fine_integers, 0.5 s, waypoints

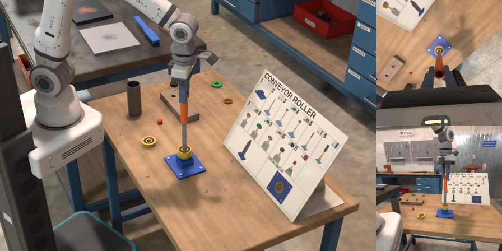R 253 -389 1073, 0 0 -100, -90 -44 0, 22. Camera -757 -1294 1943, 61 54 -59, 66 -75 0
25269,-38855,107265,-26682,16563,73,2189

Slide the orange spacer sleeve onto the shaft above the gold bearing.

25299,-38760,98006,-26684,16560,72,1210
